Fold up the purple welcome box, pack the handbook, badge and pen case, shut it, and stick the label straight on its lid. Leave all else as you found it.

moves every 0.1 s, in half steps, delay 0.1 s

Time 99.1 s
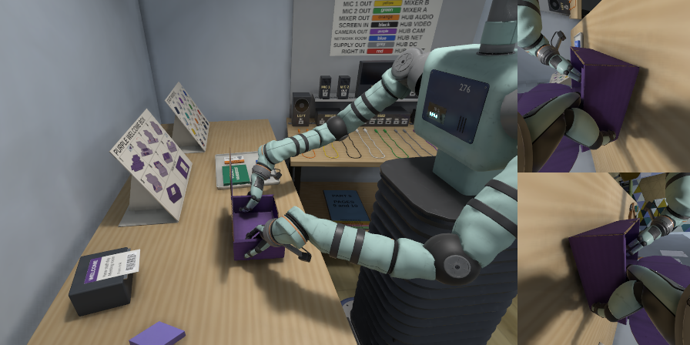C528 R484634444442581495510501400011t511527604i518550604m508550606e566587504 L490633392442581493511499401011t511473604i519450605m504449604e582593345

R524442508500498438500i499510501m498508500 L526444495513502439500i499491500m500493501
R527452516501498440500t501498500i499503501m497503500 L529452490511500440500t501503501i499496501
R525472520499502448500 L528472484509498449500i499500501
R517488522500506460500i500498500m498500500 L523490480510496460500
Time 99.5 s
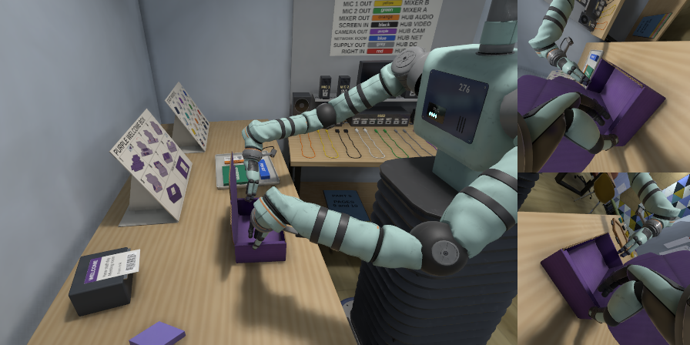C528 R489625446478597495511497401028t512520604i518561605m505559605e558578504 L495624391477597501511503401026t512480604i518440605m504442605e574585343

R512494514499504477500 L515496486506496477500
hold
hold
hold
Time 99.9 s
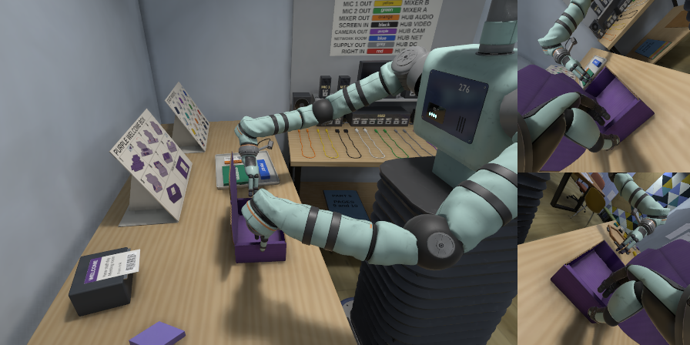C528 R492624449497600494507494400027t513520604i518559605m504559605e556575503 L499623388496600505514506401027t512481605i518441606m504441605e571582343

hold
hold
R506498501
hold
R504496499
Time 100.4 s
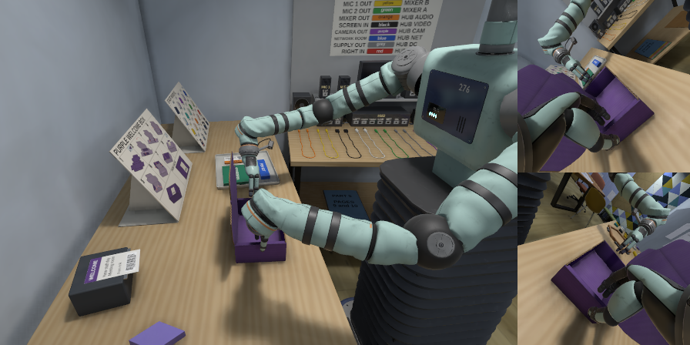C528 R492624449497600494507495400027t513520604i518559605m504559605e556575503 L499623388496600505514506401027t512481605i518441606m504441605e571582343

hold
hold
R516508502500506500500 L506508501500506500500
R528518503500510500500 L507520503500510500500
R522520505 L507520503
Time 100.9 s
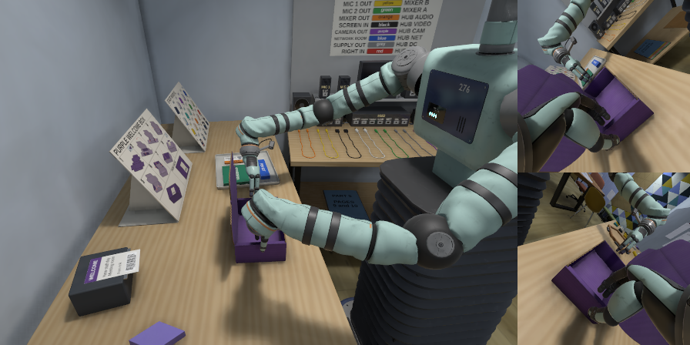C528 R493625449497600494505495400027t513520604i518559605m504559605e557576504 L499624389496600505512505401027t512481605i518441606m504441605e571582343

R509516503500502500500 L506514501500502500500
R504518502 L503516498
R504520502 L503518498
Rm501500502 Lm500498501
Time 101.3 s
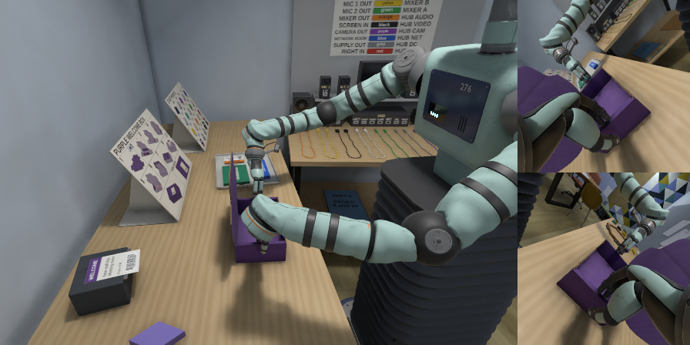C528 R496627449495600493502493400026t513520604i517558605m503558603e560578506 L499626389495600506509507401026t512481605i517442605m504442604e570582345

Ri500501501m501501503 Li501498500
hold
Rm501501504 Lm500497502
R503512505505502497500i501502501m501502504 L503510498496498498500i501498501
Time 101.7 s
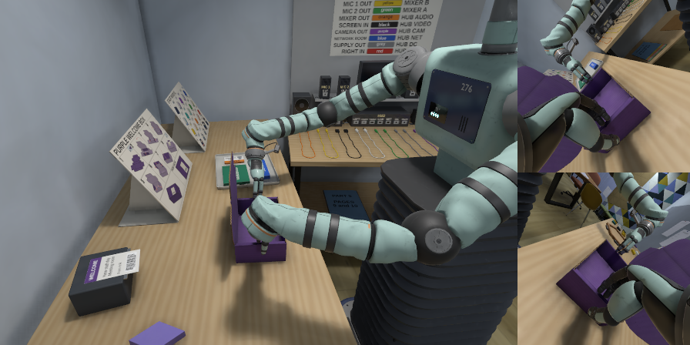C528 R496627449495600493502493400026t513520604i517558605m503558603e560578506 L500627389495600507509507401026t512481605i517442605m504442604e570582345

R506480506505514497500 L507478496496486498500
R511450510503528498500 L513444491497470499500i501498501m500497503
R515442519502544499500i500500499 L535432477502458499500m500499501
R516458535502554499500m500499498 L559444455506450498500i500501500m500501500
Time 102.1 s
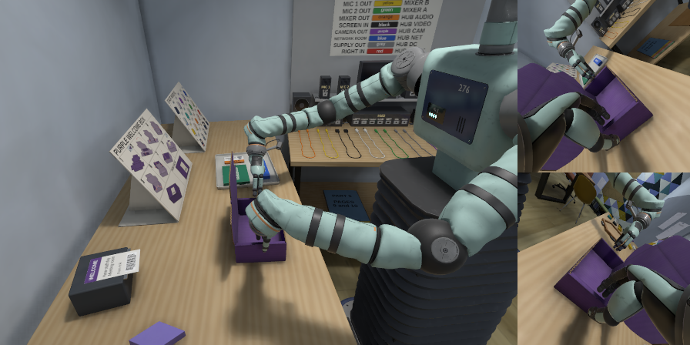C528 R496622450496600495490495401028t513520604i518559606m504560607e562577511 L500622388495600505521506402028t512481605i518440605m504440606e574584340

R510480560500558500500e545500554 L577460431509454499500i499501500m500502499e588532426
R502496580499560498500e550504551 L586470415512462497500e598526427
R497504588498560497500 L586474408514466496500m500501499e605516427
R497506590501560497500 L586476408514468496500e608508432
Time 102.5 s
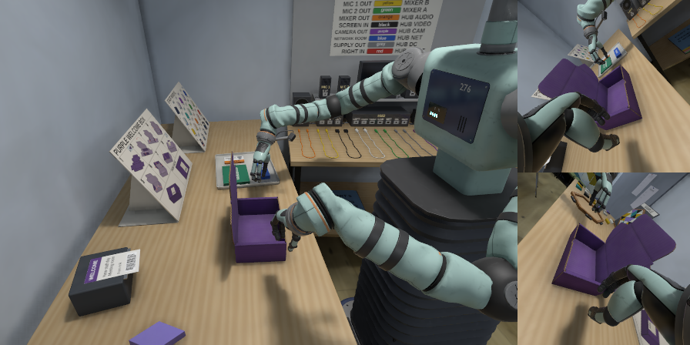C528 R498617463495600497449495414027t513520604i518559605m504559605e571576525 L515612375494599509552511415027t512481605i518441605m504441606e593591323

R497504590501560497500 L586474408514468496500e614498440
R498504592501560497500 L583476415512470497500e609492451
R498504592501560497500 L553484449508480497500e568492472
R499510589502558499500 L520494482e521496491
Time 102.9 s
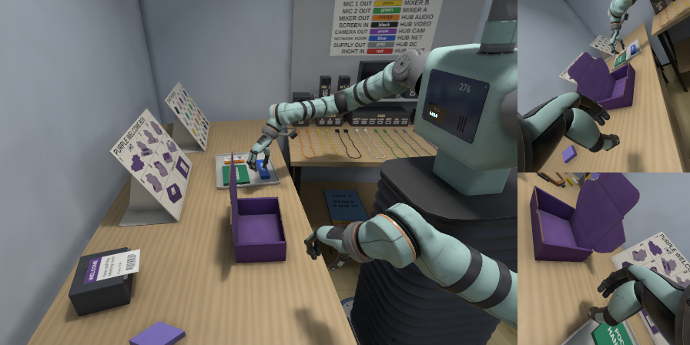C528 R497619486497600499413497451027t513520604i518559605m504559605e583575535 L535607354492598518572518433027t512481605i517441605m504441605e620591309

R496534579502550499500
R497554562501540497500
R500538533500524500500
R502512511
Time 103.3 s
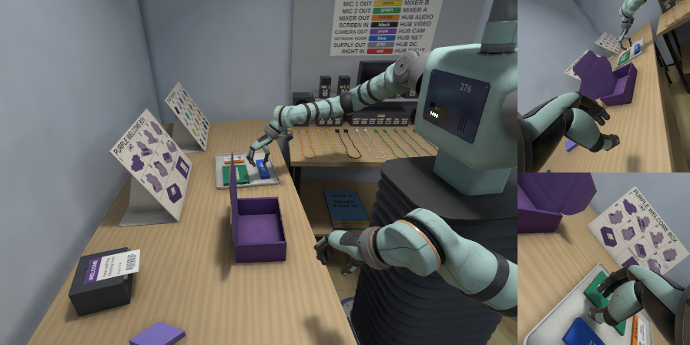C528 R497626500498600499402498481027t513520604i518559605m504559605e587577536 L535606353492598518573518434027t512481605i517441605m504441605e620590309

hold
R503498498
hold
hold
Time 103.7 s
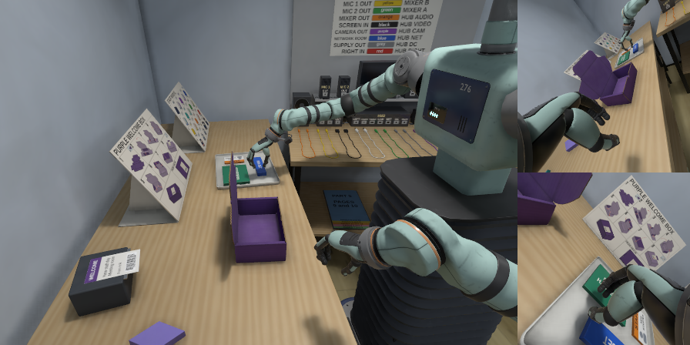C528 R497627501497600499401497485027t513520604i518559605m504559605e588578535 L536606353492598518573518434027t512481605i517441605m504441605e620590308

B504498500
B515493500
B528486501
B538481501
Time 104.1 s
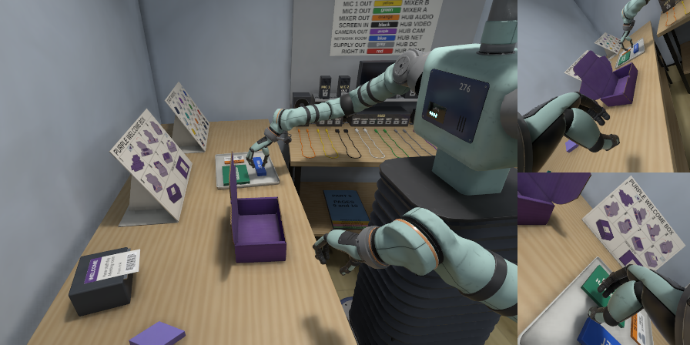C528 R494626502497600500401497485027t513520604i518559605m504559605e581579537 L533606354492598519573519434027t512481605i517441605m504441605e614590311

B542479501
B539481501
B529486501
B515493500
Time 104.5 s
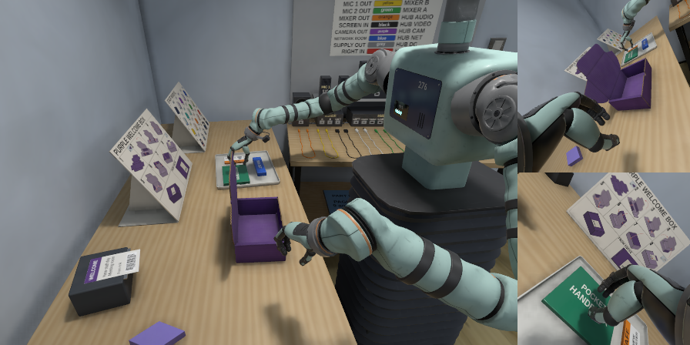C528 R474629509498600499401498484027t513520604i518559605m504559605e567579543 L513607361493598518574517435027t512481605i517441605m504441605e600590316

hold
hold
hold
hold
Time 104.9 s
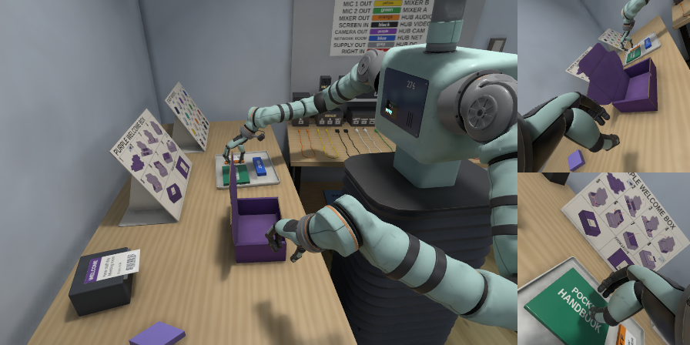C528 R473627510497600500401497484027t513520604i518559605m504559605e564578545 L512606362492598518573518435027t512481605i517441605m504441605e597590317

hold
hold
hold
hold
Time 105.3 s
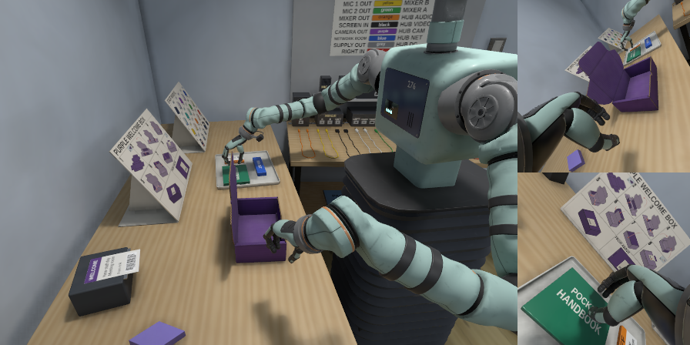C528 R471628510498600499401498484027t513520604i518559605m504559605e563579544 L510607362493598518574518435027t512481605i517441605m504441605e596590318

hold
hold
Rt500496501i500505500m500502500
Rt500482502i500522499m499514501
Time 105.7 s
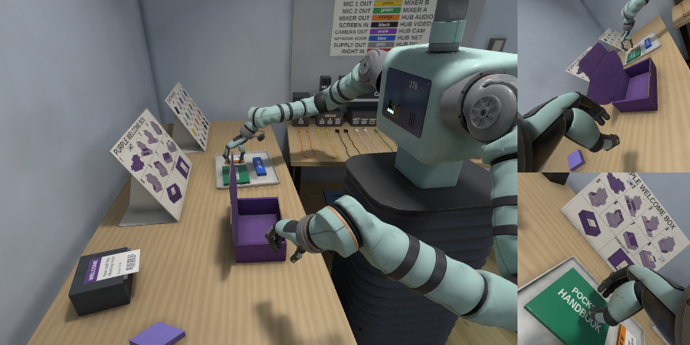C528 R472628510497600500401497484027t513520604i518559605m504559605e563579544 L511606362492598518574518435027t512481605i517441605m504441605e596590318

Rt500464496i500539492m499531497
Rt500458488i500543486m500544489
Rt500466484m500539485
Rt499480487i500516490
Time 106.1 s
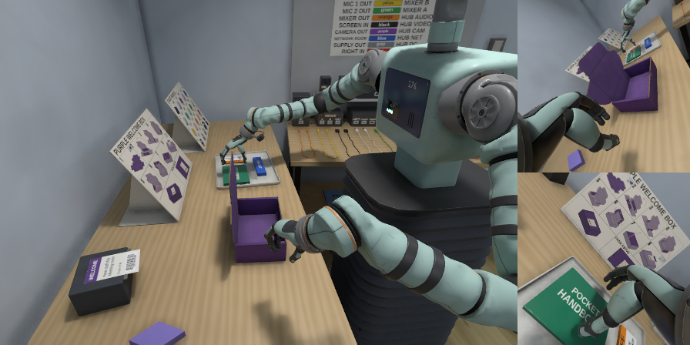C528 R472628510497600500401497484081t513489603i518594600m503586603e563579544 L511606362492598518574518435027t512481605i517441605m504441605e596590318

Rt500492493
Rt500496496
R502498499t501500500i500499501m500498502
R501516502t500504504i500496504m500495505
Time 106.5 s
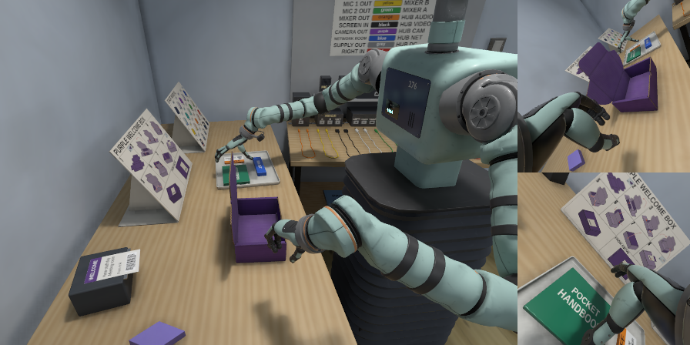C528 R472628510497600500401497484081t513470590i518609590m503610591e563579544 L511606362492598518574518435027t512481605i517441605m504441605e596590318

R501540504m500495504
R502550503t500504502i499498501m500498500
R501546502t500499498i500498501m500499500
R500536500t500501500i500497502m500498501
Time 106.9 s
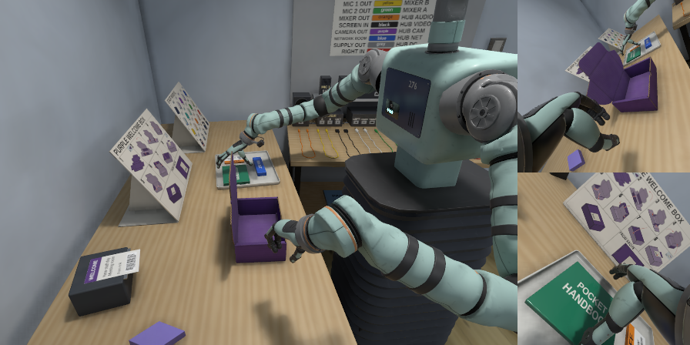C528 R472635510498600499401498484081t513473593i518606594m503606595e563581542 L511606362492598518574518435027t512481605i517441605m504441605e596590318

R503526501t500507505i500491505m500495503
R504516499t500516509i499486506m500491503
R502508499t500497499i500502499m500501500
R500502500t500495497
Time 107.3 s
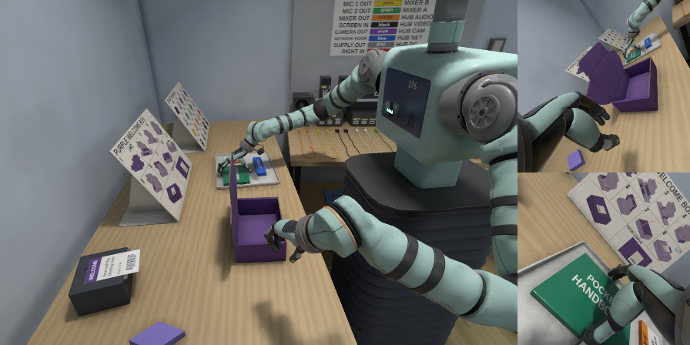C528 R472642510498600499401498484081t513479597i518598598m503601597e564584540 L511606362492598518574518435027t512481605i517441605m504441605e596590318

Rt500493496i500509495
Rt500497498i500503498
Rt500499499
hold
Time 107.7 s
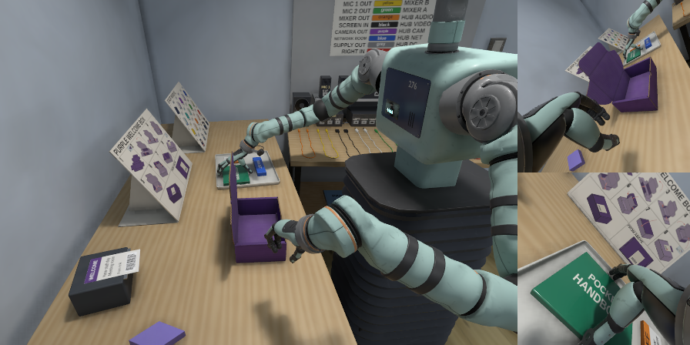C528 R471643510498600500401498484081t513473593i518605594m503605596e563584539 L511606362493598518574518435027t512481605i517441605m504441605e596590318

hold
Rt500501501
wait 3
Rt500504502i500496503m500495503
Rt500505503
Rt500504503i500496504m500495504
Ri500496503m500496503
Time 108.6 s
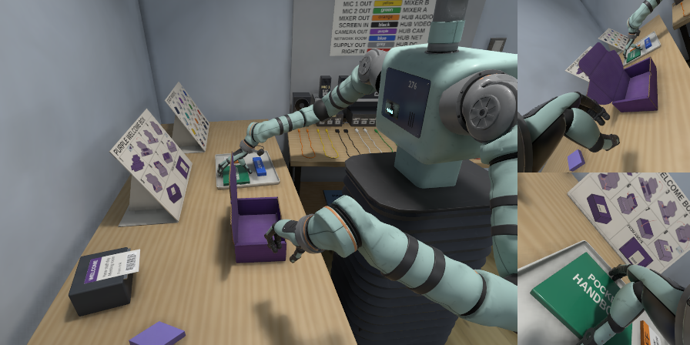C528 R471643511497600500401497484081t513476595i518602596m503602598e563584539 L511606362492598518574518435027t512481605i517441605m504441605e596590318

Rt500496497i500494503m500495503
Rt500496497i500492504m500495503
Ri500496502m500495503
Ri500502499m500495503
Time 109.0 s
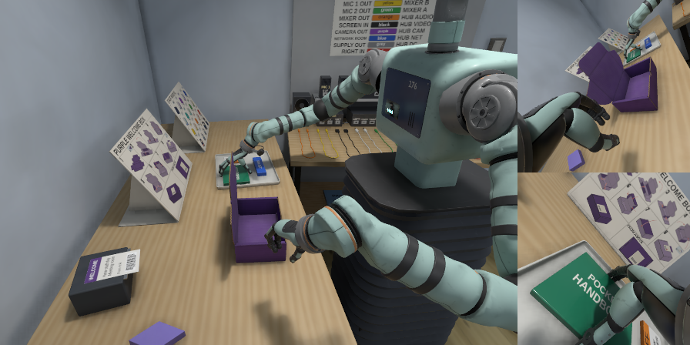C528 R471643510497600500401497484081t513475594i518596600m503596602e563584539 L511606362492598518574518435027t512481605i517441605m504441605e596590318

R503498501m500494503
Rm500493503
Rm500493502
Rm500493502
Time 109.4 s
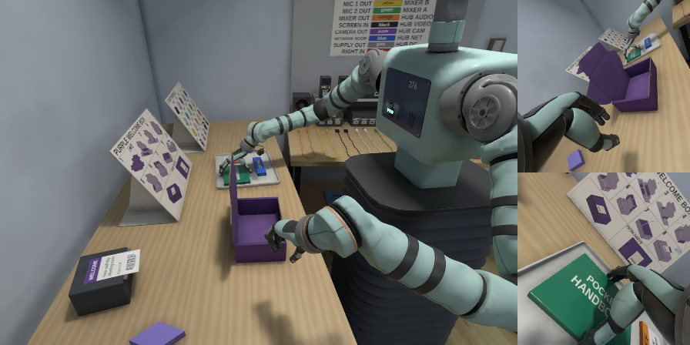C528 R471642510497600499401497484081t513474594i518599599m503594604e563584539 L511606362492598518574518435027t512481605i517441605m504441605e596590318

Rm500493501
R503500501501502497500
Rt500502501i500499501m500497501
Rt500508504i500494502m500495501
Rt500514507i500489504m500492501
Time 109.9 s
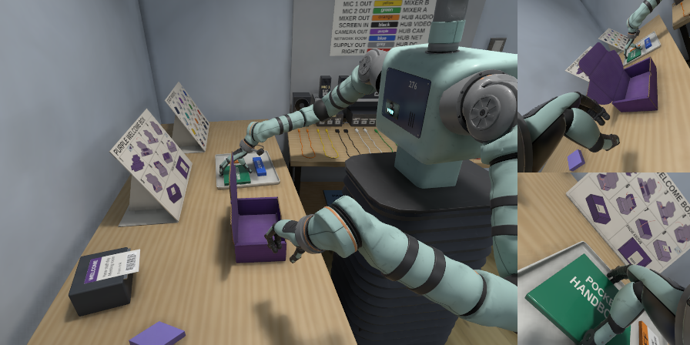C528 R471642510497600500401497485081t513475594i518598599m503593604e563584539 L511606362492598518574518435027t512481605i517441605m504441605e596590318

R503502501t500514507i500489504
R503498501t500513506i500490504m500487503
R503492501t500514505i500489504m500486503
R503480501t500515505
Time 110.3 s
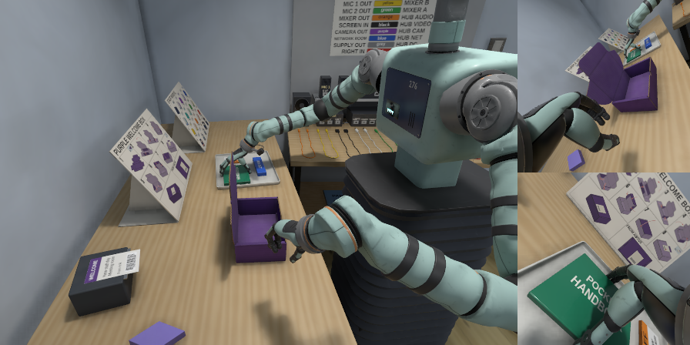C528 R471642511498600500401498485081t513479598i518593601m503592604e563584539 L511606362492598518574518435027t512481605i517441605m504441605e596590318

R503462501t499515505
R502444499
R502428499t497514504i500489503m501486501
R513426487
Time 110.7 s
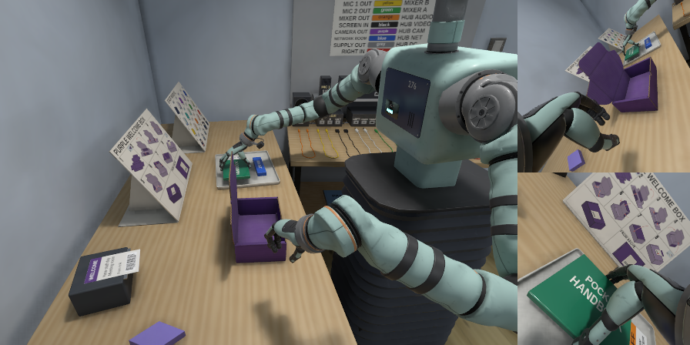C528 R472631511498600500401498485081t514480599i518593601m503592605e563580543 L511606362492598518574518435027t512481605i517441605m504441605e596590317

R540446452499500503500
R563464425500502507500
R571470415498502508500t497512504m500485502
R568474410497502507500
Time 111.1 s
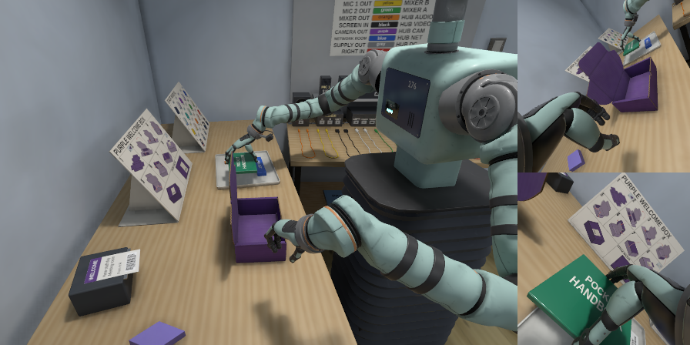C528 R481623499494600500401494486081t514481599i518593601m504593604e567580545 L511606362493598518574518435027t512481605i517441605m504441605e596590317

R560478406499504506500
R550482401500504507500
R538486394498502508500
R526490390498502508500
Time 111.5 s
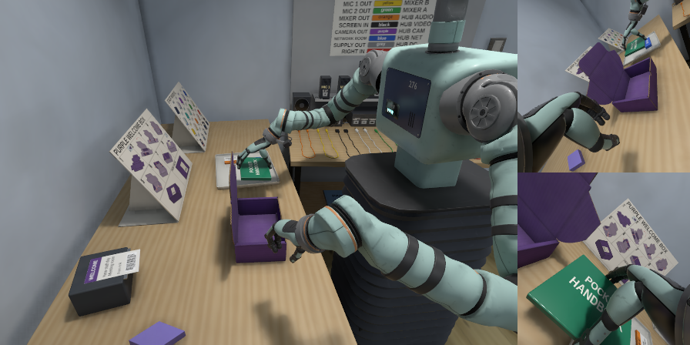C528 R493619478488599500401488489081t513480599i518593602m503592605e570590538 L511606362492598518574518435027t512481605i517441605m504441605e596590318

R519494387498502508500t497512503
R515496388498502508500
R513496389498502508500
R514494390498504508500e481526405
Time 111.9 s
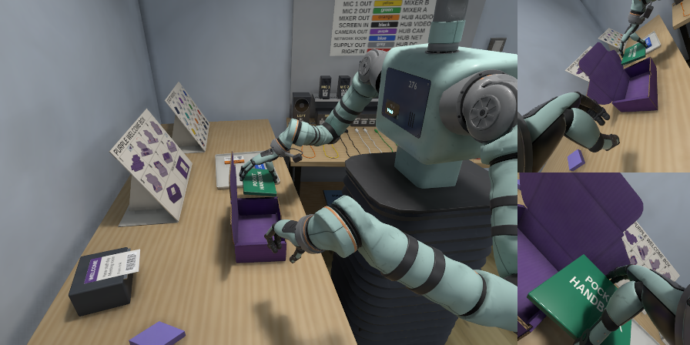C528 R496618453482598499402482491081t513481599i518593601m503593605e567601518 L511606362493598518574518435027t512481605i517441605m504441605e596590317

R514496390499504510500t497510503i499488504m501484502e482516407
R514496390499502510500e485510407
R514496390498502508500e488504408
R512496409498502508500e490500423
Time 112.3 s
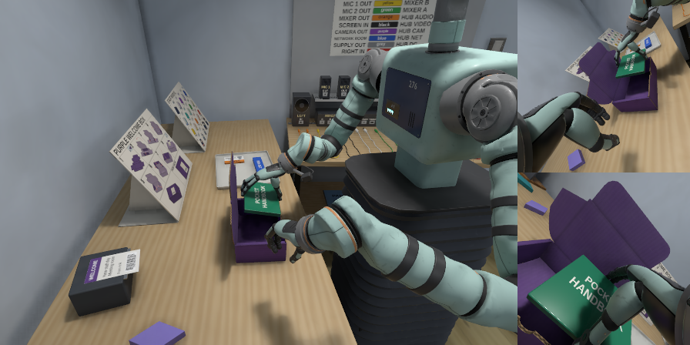C528 R498618429475597499403475494081t513480599i518593602m504592605e563605497 L511607362492598518574518435027t512481605i517441605m504441605e596590318

R508496454e494498461
R503496491
hold
Rt497509503
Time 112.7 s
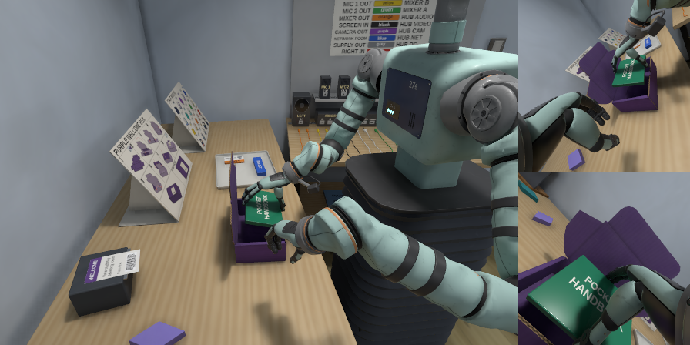C528 R499618419472596499404472495081t513480599i518593602m504592605e562605487 L511607362492598518574518435027t512481605i517441605m504441605e596590318

hold
hold
R501498502
hold
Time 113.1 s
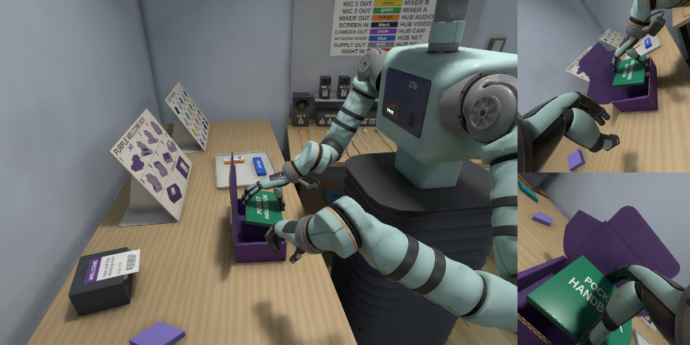C528 R499618419472596499404472495081t513479598i518592602m504592605e562605487 L511607361492598518574518435027t512481605i517441605m504441605e596590318

hold
R489516502499500503500
R479534501
R483542504
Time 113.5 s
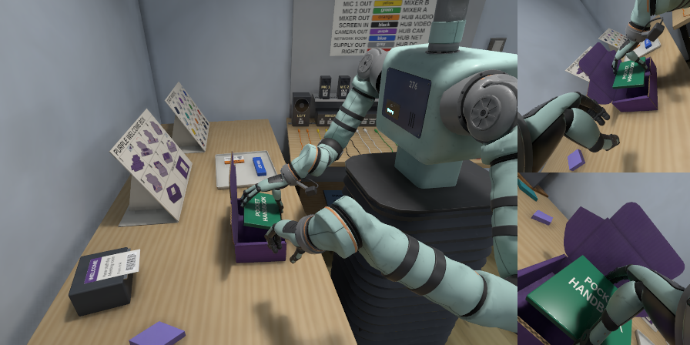C528 R498621419471596499404471495081t513479598i518592602m504592605e561605487 L511606362492598518574518435027t512481605i517441605m504441605e596590318

R492546503499500498500
R499550503499500491500t499510503e496498505
R503552501500500488500e494498502
R503546501500500488500e494498499
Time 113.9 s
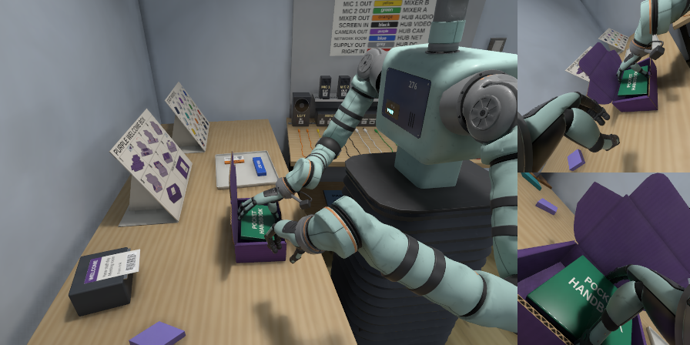C528 R496634419476597499403476495081t513480598i518592602m504592605e560604489 L511607362492598518574518435027t512481605i517441605m504441605e596590317

R502536503500500486500
R502524503501500487500
R501516502499500491500
hold
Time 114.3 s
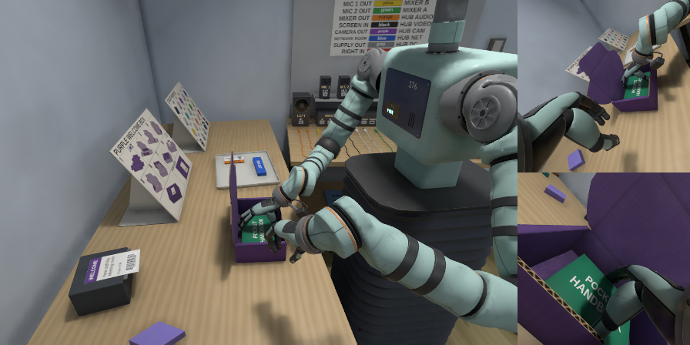C528 R496640419484599500401484495081t514480598i518593602m504592605e559604488 L511607362492598518574518435027t512481605i517441605m504441605e596590317

R501502502
R501502502500500500500
hold
hold
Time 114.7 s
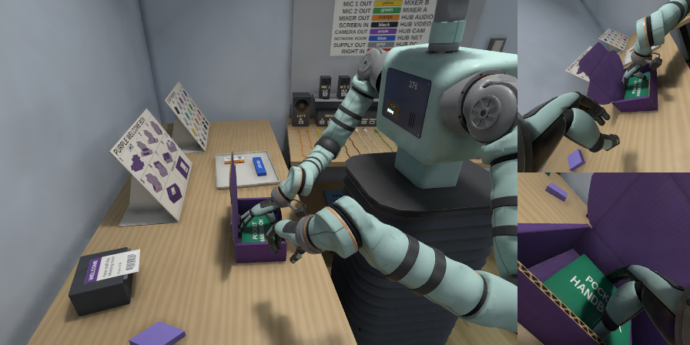C528 R496641419487599499401487495081t513480598i518593602m504592605e559604488 L511607362492598518574518435027t512481605i517441605m504441605e596590318

Rt501508503i500491502m500488501
Rt499503501i500497501m500496501
Rt500499500i500501500m500501500
Rt499499499i500501499m500501499
Rt499498499i500501499m500501499
Rt499498498i500502498m500502498
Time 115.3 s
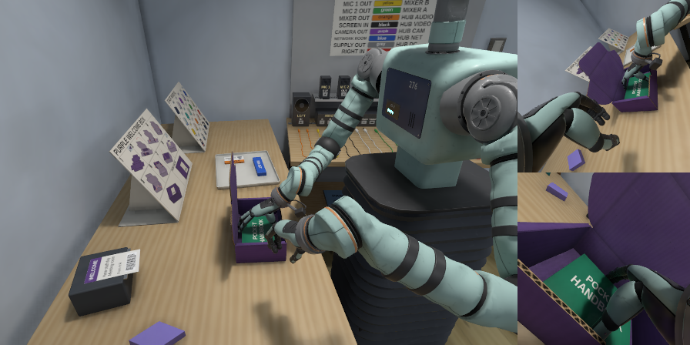C528 R496641419487599499401487495081t513478598i518595601m504593605e559604488 L511607362492598518574518435027t512481605i517441605m504441605e596590318

Rt501496497i500504498m500504498
Rt499495496m500505497
Ri500502499m500506497
R504488502500500507500t500493495m500506497
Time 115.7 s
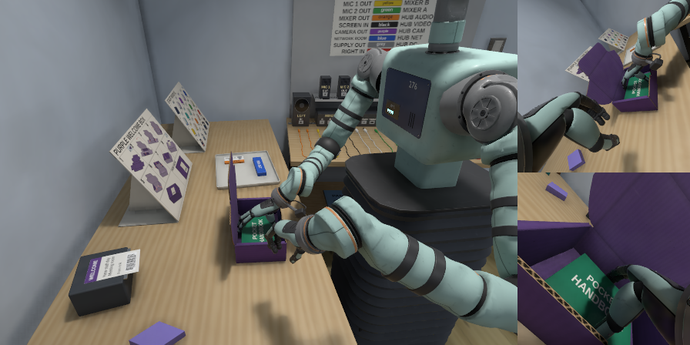C528 R496641419486599499401486495081t513479597i518597599m504594604e559604488 L511607362492598518574518435027t512481605i517441605m504441605e596590317

R506476501499500513500t500492494m500506497
R506458501500500514500t501492494
R504440502500500514500t500497498i500499500m500498500
R507430503t500504502i500497501m500499498e499498498
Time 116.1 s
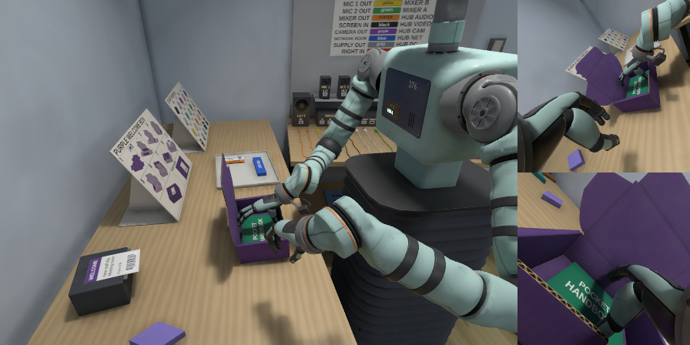C528 R496635419478598499403478495081t513474594i518597599m504599601e560605489 L511607362492598518574518435027t512481605i517441605m504441605e596590317

R513428501t500507504m500498499e499500491
R523434502501500497500t500507504i500497502e510504482
R531444504500500493500t500505503i500497501
R521466503501500494500t500499500i500505498m500504499
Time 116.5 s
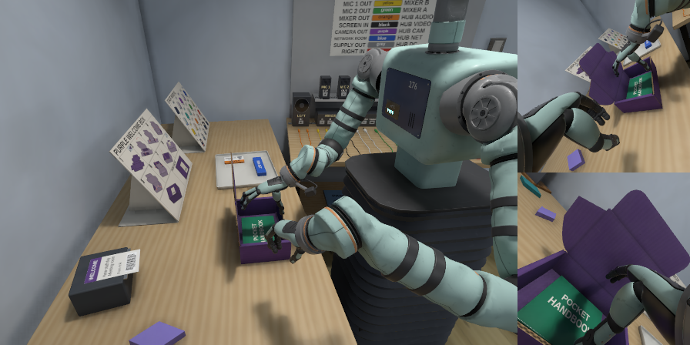C528 R500620419477597499403477495081t513481598i518594601m504596600e562605487 L511607362493598518574518435027t512481605i517441605m504441605e596590318

R508488502
hold
hold
R494498554499518498500t500502501i500497502m500497502
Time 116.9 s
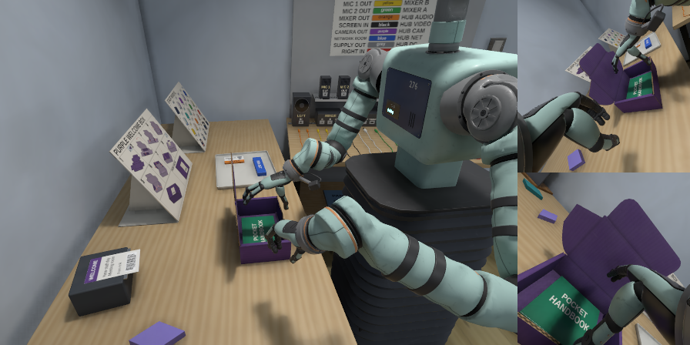C528 R502618419479598499402479495081t513480598i518599598m504600599e564606485 L511607362492598518574518435027t512481605i517441605m504441605e596590318

R488498606497534495500t500508504i500491505m500491505e534514533
R485498624495540496500t500511506i500488507m500488506e533512540
R485500627498542497500i500488505m500488504e516504550
R485500627498542497500t500506503i500495503m500495502e508498552
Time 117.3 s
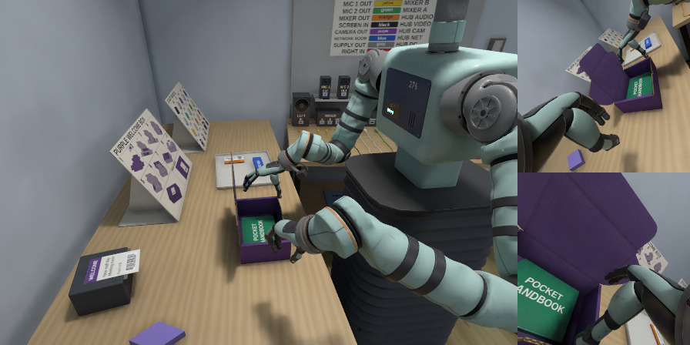C528 R499618441482598501403482519081t513487602i518590604m504591604e569608491 L511606362492598518574518435027t512481605i517441605m504441605e596590318

R484498625498542497500t500505502i500498501m500495500e515500541
R483498624497542495500i500498500e519502526
R483498624497542495500t500504501e515502519
R481498625498542497500t500506501i500494501e506500517
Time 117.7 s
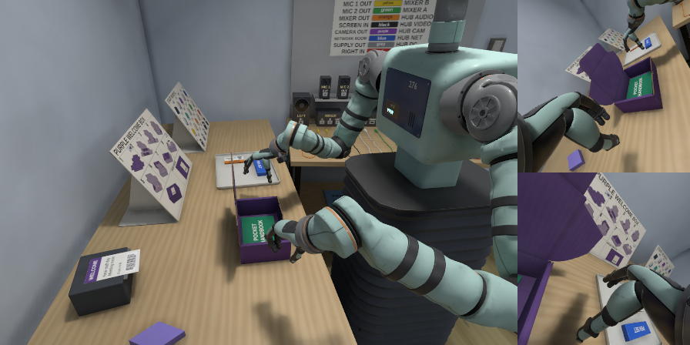C528 R495618471487599503415487552078t513493604i518584605m504584605e573608501 L511607362492598518574518435027t512481605i517441605m504441605e596590318

R474500625499542496500t500502500i500499500e495496515
R464500621499540496500e481492515
R458498618498540497500e469486515
R455498618498540497500i500501500e460482516
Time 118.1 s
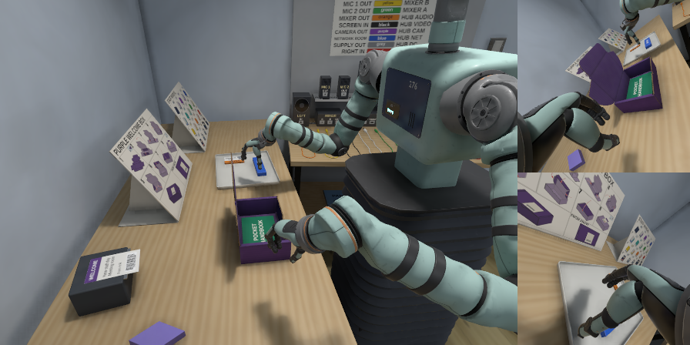C528 R487619498492600504435492575075t513495604i518583605m504584605e570607504 L511606362492598518574518435027t512481605i517441605m504441605e596590318

R454498616498540497500e453476519
R452498617499540498500e446472523
R452496617499538498500e441466527
R451496615498538497500e436458527
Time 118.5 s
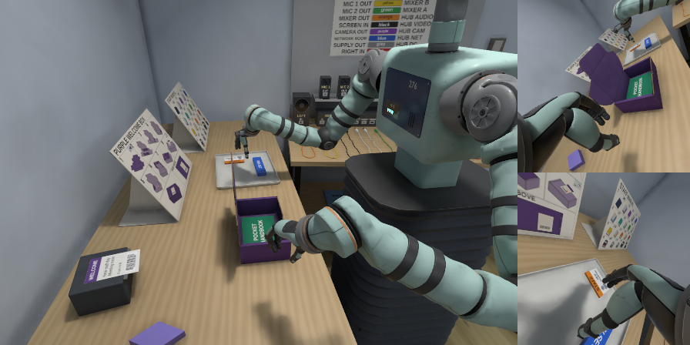C528 R477619523496600503459495591076t513495604i518584605m504584605e559601509 L511607362492598518574518435027t512481605i517441605m504441605e596590318

R452502613498538497500e436448530
R461526597499534498500e448450529
R470544575500526500500
R485532543
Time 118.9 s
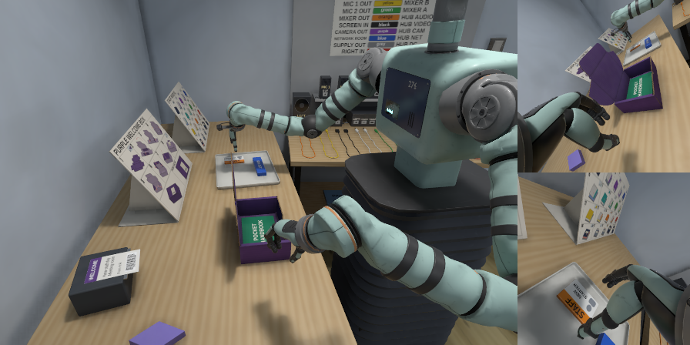C528 R469624542500600502481498598076t513495604i518584605m504584605e549592514 L511606362492598518574518435027t512481605i517441605m504441605e596590318

R497508514501504502500
R501496502
hold
hold
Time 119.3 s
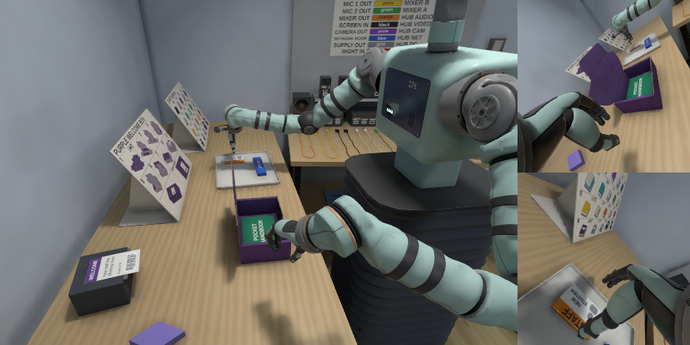C528 R467627545500600502485498599076t513495604i518584605m504584605e546589515 L511606362492598518574518435027t512481605i517441605m504441605e596590318

hold
R503520501
R503544501500502500500
R503548501
R502542499
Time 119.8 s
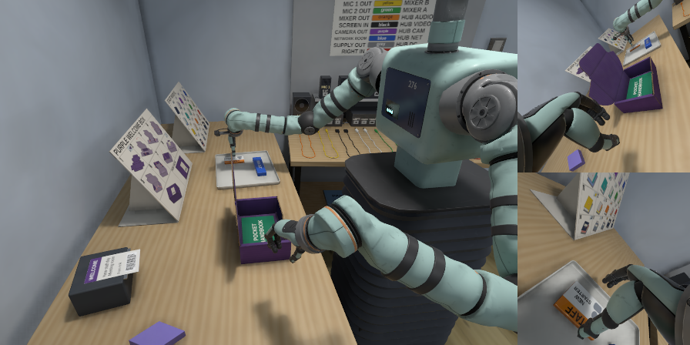C528 R467632545500600502485498599076t513495604i518584605m504584605e546590515 L511606362492598518574518435027t512481605i517441605m504441605e596590318

R503534501
R503524501
R503514501
R502508499
